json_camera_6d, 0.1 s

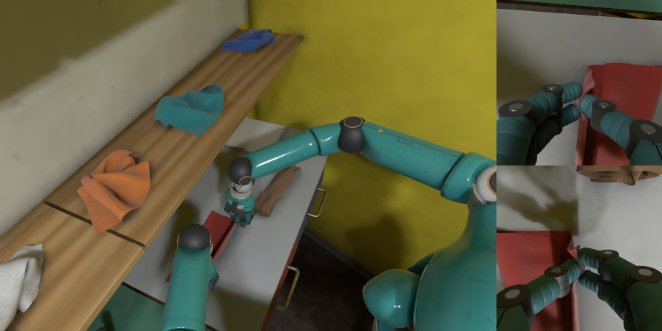R -30 171 937, -5 67 74, 91 35 -25, 0, tips 0 -7 146, 12 7 147, -12 6 147. L -126 313 802, -6 66 75, -91 -35 24, 0, tips 0 8 146, 12 -5 148, -12 -5 148. Base. Camera 1659, -7 -70 -71
{"right": {"position": [-0.030, 0.171, 0.937], "rotation": [0.421, -0.660, 0.622, 0.906, 0.345, -0.247], "gripper": 0.000, "thumb": [0.000, -0.007, 0.146], "index": [0.012, 0.007, 0.147], "middle": [-0.012, 0.006, 0.147]}, "left": {"position": [-0.126, 0.313, 0.802], "rotation": [-0.420, 0.669, -0.614, -0.906, -0.351, 0.238], "gripper": 0.000, "thumb": [0.000, 0.008, 0.146], "index": [0.012, -0.005, 0.148], "middle": [-0.012, -0.005, 0.148]}, "base": [0.000, 0.000, 0.000]}

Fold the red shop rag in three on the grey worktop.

{"right": {"position": [-0.039, 0.164, 0.938], "rotation": [0.420, -0.660, 0.623, 0.902, 0.376, -0.210], "gripper": 0.000, "thumb": [0.000, 0.007, 0.139], "index": [0.012, -0.005, 0.142], "middle": [-0.012, -0.004, 0.142]}, "left": {"position": [-0.138, 0.307, 0.802], "rotation": [-0.419, 0.671, -0.612, -0.903, -0.378, 0.205], "gripper": 0.000, "thumb": [0.000, -0.006, 0.139], "index": [0.012, 0.007, 0.142], "middle": [-0.012, 0.007, 0.142]}, "base": [0.000, 0.000, 0.000]}
